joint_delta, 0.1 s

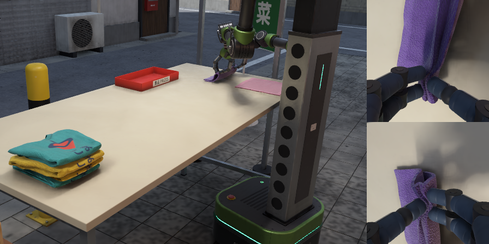R joints 7 -19 111 36 -35 138, 484 -214 64, 39 10 -91, -88 -24 -41, 0, tips 0 -10 143, 12 8 144, -12 7 144. L joints -36 4 98 16 -107 62, 440 -23 64, 40 10 -91, -84 -36 -41, 1, tips 0 8 142, 12 -10 145, -12 -10 145. Torso joints 694. Base. Camera -1061 1679 603, 67 -65 -35, -68 -73 4

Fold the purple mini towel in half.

R510486494510498481499t500517491i500489495m500488494 L492490490518511509499t500486493i500513494m500513494
